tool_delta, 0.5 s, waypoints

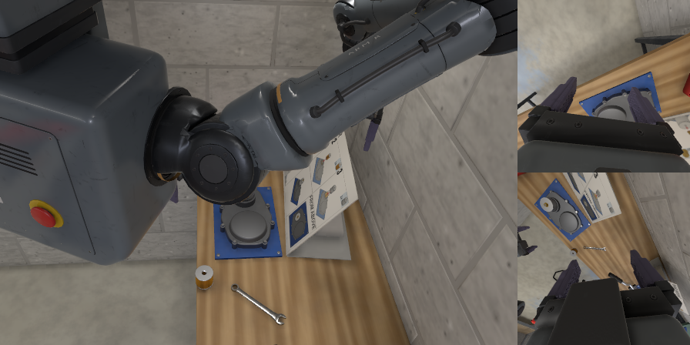R 217 549 696, 0 100 0, 94 0 -34, 94. L -149 879 843, 0 100 0, 53 0 85, 94. Base. Camera 1879, 5 69 72, 100 -7 0

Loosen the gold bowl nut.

R501500500500500500500 L500501500499500500500 B589571327
